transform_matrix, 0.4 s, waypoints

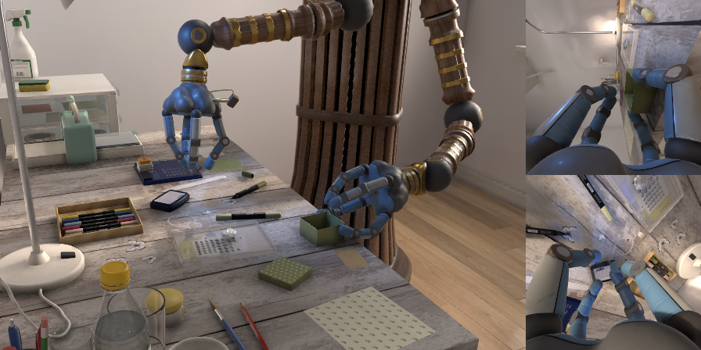R 736 -175 118, 27 6 -96, 60 -79 12, 29, tips 0 -43 179, 9 -3 178, -3 6 178, -46 1 179. L 736 171 74, 76 -65 -7, -49 -51 -71, 47, tips 0 58 179, 8 3 178, -3 -8 178, -60 -2 178. Camera 1735 407 519, -87 -35 -35, -38 93 1
right matrix: 0.754 0.598 0.272 0.736 0.607 -0.793 0.060 -0.175 0.251 0.120 -0.961 0.118; gripper: 0.029; thumb: 0.000 -0.043 0.179; index: 0.009 -0.003 0.178; middle: -0.003 0.006 0.178; ring: -0.046 0.001 0.179
left matrix: -0.423 -0.494 0.760 0.736 -0.571 -0.506 -0.647 0.171 0.704 -0.707 -0.068 0.074; gripper: 0.047; thumb: 0.000 0.058 0.179; index: 0.008 0.003 0.178; middle: -0.003 -0.008 0.178; ring: -0.060 -0.002 0.178

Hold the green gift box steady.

right matrix: 0.917 0.386 0.102 0.762 0.383 -0.922 0.050 -0.019 0.113 -0.007 -0.994 0.125; gripper: 0.014; thumb: 0.000 -0.039 0.178; index: 0.004 0.000 0.175; middle: 0.000 0.001 0.175; ring: -0.041 -0.003 0.177
left matrix: -0.424 -0.494 0.760 0.735 -0.572 -0.505 -0.647 0.171 0.703 -0.708 -0.068 0.074; gripper: 0.032; thumb: 0.000 0.055 0.178; index: 0.004 0.000 0.175; middle: 0.000 -0.004 0.175; ring: -0.055 0.001 0.178
